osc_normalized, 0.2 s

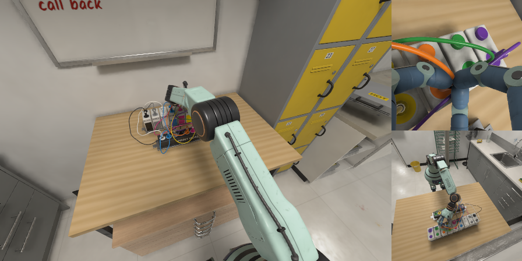R 773 -65 141, 51 -61 -61, -76 -65 2, 2, tips 0 -13 131, 8 0 131, -3 5 130. Base. Camera 49 184 646, 68 -23 -70, -32 -95 0

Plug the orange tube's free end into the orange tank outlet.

[-0.002, 0.001, 0.008, 0.000, 0.000, 0.000, 0.56, 0.000, -0.046, 0.010, 0.052, 0.042, 0.012, -0.045, 0.021, 0.013, 0.000, 0.000, 0.000]
